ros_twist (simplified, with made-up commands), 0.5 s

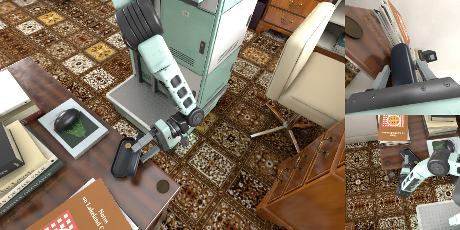R 559 345 60, 97 -20 -17, 13 -20 97, 69. Camera 718 592 674, -46 -35 -81, -64 76 3

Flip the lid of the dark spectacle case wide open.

twist: {linear: {x: -0.003, y: 0.001, z: -0.004}, angular: {x: -0.07, y: -0.04, z: 0.00}}
gripper: {position: 0.084}
